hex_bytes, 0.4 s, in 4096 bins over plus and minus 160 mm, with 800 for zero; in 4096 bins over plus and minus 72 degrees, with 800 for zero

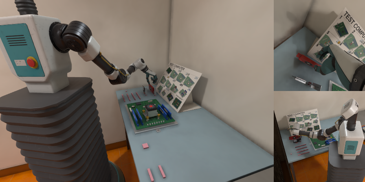R 111 405 1088, 2 100 0, 97 -2 25, 28, tips 15 25 124, 24 68 125, 6 68 125, -10 40 66, -21 39 60. Base. Camera 510, -2 41 91, 100 6 0

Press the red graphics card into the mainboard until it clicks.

80F811835800800800B4A800800800800800800800800800800800800800800800800800800
